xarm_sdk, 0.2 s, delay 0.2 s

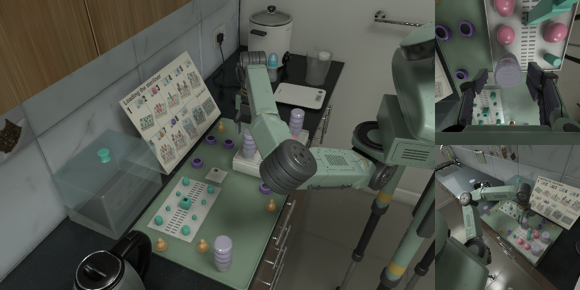R 586 -97 1019, 0 0 -100, -97 25 0, 70. Base. Camera 461 786 1701, 20 -75 -64, -97 -24 -2
arm.set_servo_cartesian([586.1, -97.3, 1019.0, 179.9, -0.1, -104.7])
arm.set_gripper_position(497)
base.move(0.0, 0.0, 0.0)

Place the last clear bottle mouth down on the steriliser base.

arm.set_servo_cartesian([586.0, -53.8, 1077.5, 179.8, -0.1, -104.8])
base.move(-0.1, 0.2, 0.0)
